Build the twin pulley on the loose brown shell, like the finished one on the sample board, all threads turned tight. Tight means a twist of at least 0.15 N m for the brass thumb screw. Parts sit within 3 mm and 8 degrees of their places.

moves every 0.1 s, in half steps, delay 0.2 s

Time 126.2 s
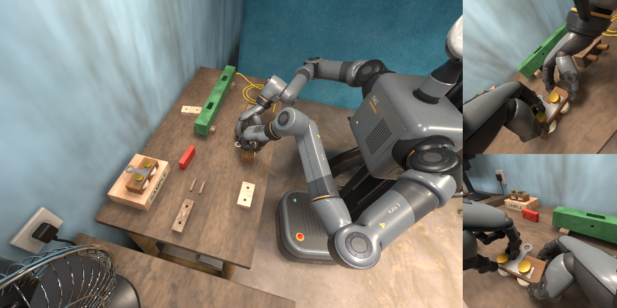C552 R528661404510582443401514504043t517517624i526576625m506576624r486543556e610634497 L531656385502600501597498478018t517470624i525436625m506435626r487460567e576629293

Ri501490498m499487496 L502500496500608500500t501485495i500506498m500506497r500500497
Ri501491499m499487497 L502498496501612502500t501484495i499508498m500508497
Ri501491499m499487497 L502498499503610501500r500500497
Ri501491499m499487496 L501498502502608499500t500490497i500506498m500506498
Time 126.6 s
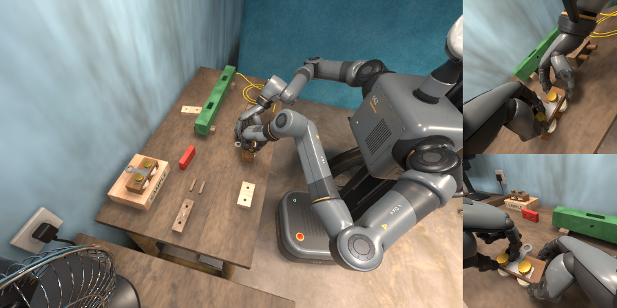C552 R528661404510582444401514504043t517517624i526576624m506576624r486543556e610634497 L531657384502600499571498429016t518468623i525436624m506435624r487460565e581625284

Ri501490499m499487496 L500498500502610499500t500497499i500501499m500501499r500500501
Ri501490499m499487496 L501496502503592501500t500501500i500498500m500499500
Ri501490499m499487496 L501496502503512501500t500501500i500498500m500498500
Ri501490498m499487496 L501498502500430500500t500501499i500497500m500497500
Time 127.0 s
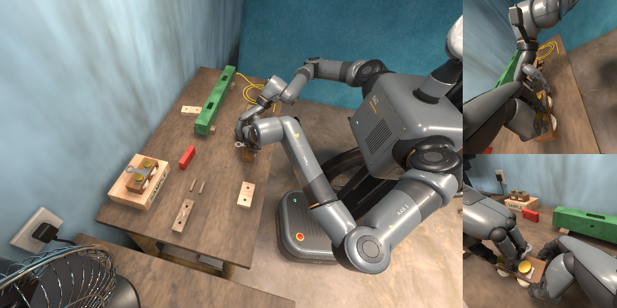C552 R528661404510582443401514504043t516517623i526576625m506576625r486543556e610634497 L531656384501600500493500400018t517470624i525436624m506434624r487460564e577622289

Ri501490498m499487496 L503500501498396501500t500501499i500496500m500497500
Ri501490498m499487496 L501500502500392500500i500498500
Ri501490499m499487496 L499500503501390502500t500503500
Ri501490499m499487496 L499500503501388502500t500499501i500501501m500503500r500500502
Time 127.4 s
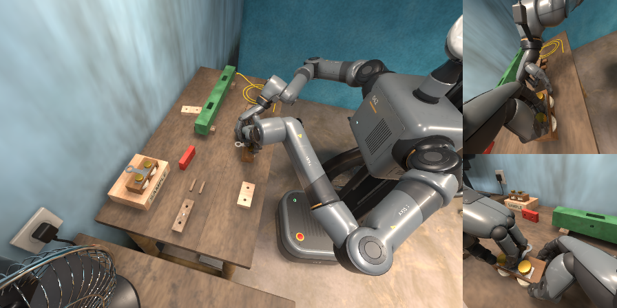C552 R529661404510582443401514504043t516517624i526576625m506576625r486543556e610634497 L531656384501600499544499410022t517471623i525433624m506432624r487460565e581622283

Ri501491499m499487496 L499500503501388502500t500497501i499507501m500509500
Ri501490498m499487496 L498498501499402503500i500504500m500507500
Ri501490498m499487496 L500498500499480503500t500495500i499507500m500499500
Ri501491498m499487496 L502500499498562501500t500497499i500504499m500502499
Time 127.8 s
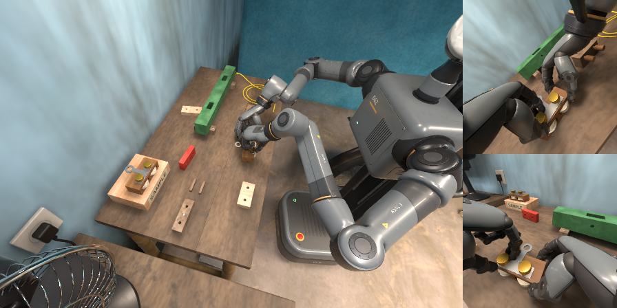C552 R528661404510582443401514504043t516517624i526576625m506576624r486543556e610634497 L531656385501600501597499477018t517470624i525436625m506436625r487460566e576627292

Ri501491499m499487496 L502500496500602500500t501491497i500506498m500505498r500500498
Ri501491499m499487496 L502500496500612500500t501486495i499509497m500509497r500500497
Ri501491499m499487496 L502500499500612500500t501484495i499510497
Ri501491499m499487496 L500498500500608500500t501488497i499508498m500506498r500500498
